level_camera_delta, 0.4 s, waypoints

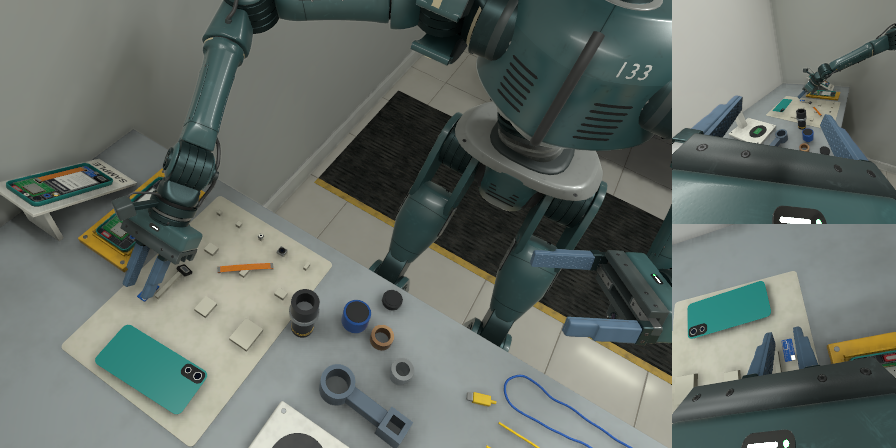R -233 735 389, -37 73 -58, -84 0 54, 27. L 313 497 283, -100 7 4, 7 36 93, 110. Base. Camera 773, 9 81 58, 99 -11 0

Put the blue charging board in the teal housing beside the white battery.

R499522500500498500500 L500500500 B500500500
